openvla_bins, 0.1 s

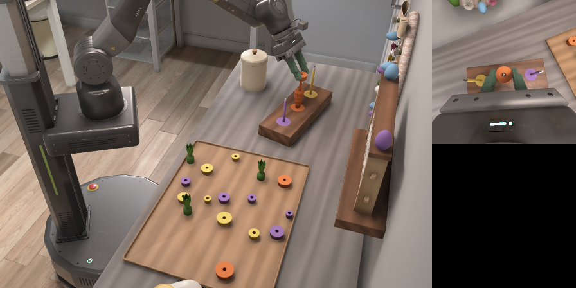R 278 -228 1442, 46 85 25, -62 51 -60, 35. Base. Camera 934, -1 -77 -64

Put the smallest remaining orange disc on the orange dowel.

128 135 134 128 128 128 0 128 128 128
